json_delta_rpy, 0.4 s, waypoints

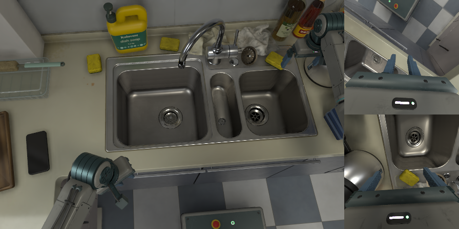R 724 -239 940, 0 0 -100, 0 100 0, 110. L 349 406 975, 4 -22 -98, -46 86 -21, 30. Camera 216 277 1798, 37 -3 -93, -8 -100 0

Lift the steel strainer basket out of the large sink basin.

{"right": {"position": {"x": -0.1, "y": 0.2, "z": -0.1}, "rotation": {"roll": 0.1, "pitch": 0.0, "yaw": 0.0}}, "left": {"position": {"x": 111.7, "y": -31.7, "z": -53.2}, "rotation": {"roll": -11.4, "pitch": 10.3, "yaw": 25.5}}}
